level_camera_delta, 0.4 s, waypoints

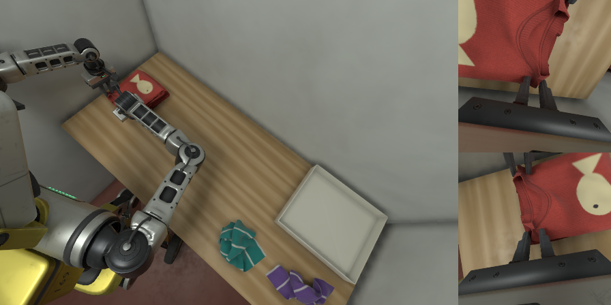R -367 798 469, -34 87 35, 66 -4 75, 19. L -472 796 563, -8 99 -10, -63 -13 -77, 19. Base. Camera 1653, 7 94 35, 100 -8 0

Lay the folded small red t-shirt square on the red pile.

R494499493499499500509 L495499494496500503509 B500500500
